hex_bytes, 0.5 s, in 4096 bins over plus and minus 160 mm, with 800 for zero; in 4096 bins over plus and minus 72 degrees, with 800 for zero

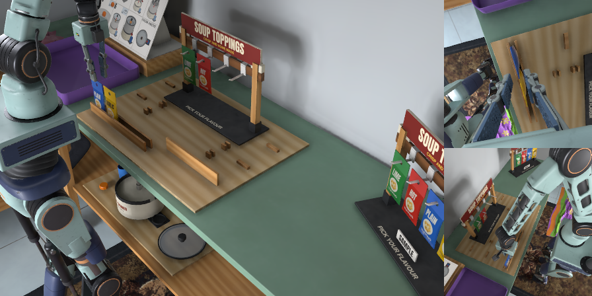R -407 870 1593, 1 100 1, 75 -2 66, 26. Base. Camera 1050, 0 59 80, 100 0 0

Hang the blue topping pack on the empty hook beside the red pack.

7FF7F79C380D808801E06800800800
